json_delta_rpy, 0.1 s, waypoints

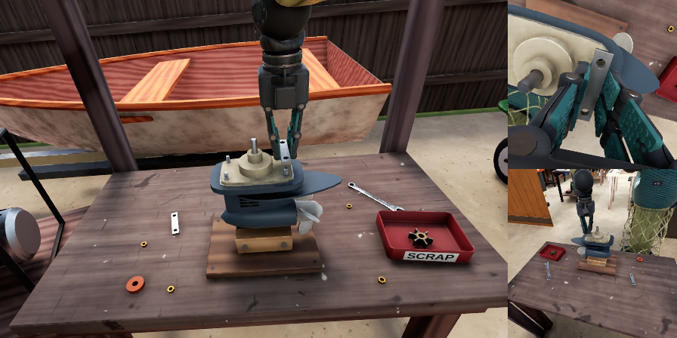R 711 -274 279, 0 0 -100, 22 -98 0, 17. Base. Camera 236 -331 553, 80 20 -56, 20 -98 -7

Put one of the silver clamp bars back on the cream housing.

{"arm": {"position": {"x": -0.6, "y": -0.5, "z": -4.4}, "rotation": {"roll": 0.0, "pitch": 0.1, "yaw": 0.0}, "grip": 0.00}}
